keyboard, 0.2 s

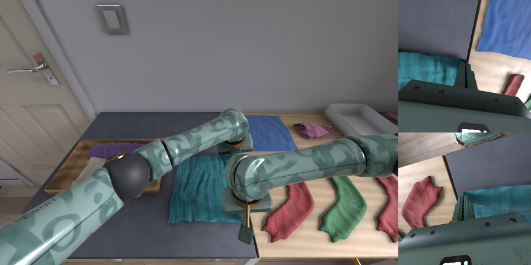R 125 477 182, 14 99 2, -99 14 -1, 2. L 137 477 391, 22 95 22, 98 -22 -3, 2. Base. Head 0 42. Camera 500, 0 67 74, 100 0 0

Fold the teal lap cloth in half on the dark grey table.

R> x1 L> a1 f2 w1 j1 x2
